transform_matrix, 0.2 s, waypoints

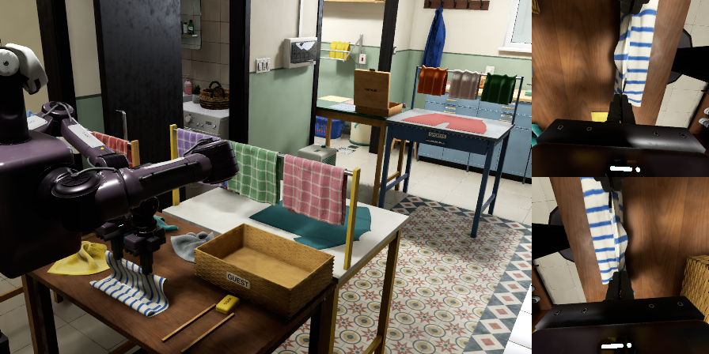R 345 -64 105, 0 0 -100, 100 1 0, 2. L 345 72 105, -1 0 -100, -100 -1 1, 2. Base. Camera -409 -1050 839, 75 56 -34, 61 -79 3
right matrix: -0.009 1.000 -0.003 0.345 1.000 0.009 0.003 -0.064 0.003 -0.003 -1.000 0.105; gripper: 0.002
left matrix: 0.008 -1.000 -0.006 0.345 -1.000 -0.008 0.002 0.072 -0.002 0.006 -1.000 0.105; gripper: 0.002
base: 0.000 0.000 0.000

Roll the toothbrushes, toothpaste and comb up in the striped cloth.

right matrix: -0.010 1.000 -0.006 0.324 1.000 0.010 0.002 -0.065 0.002 -0.006 -1.000 0.105; gripper: 0.003
left matrix: 0.008 -1.000 -0.009 0.324 -1.000 -0.008 0.004 0.072 -0.004 0.009 -1.000 0.105; gripper: 0.003
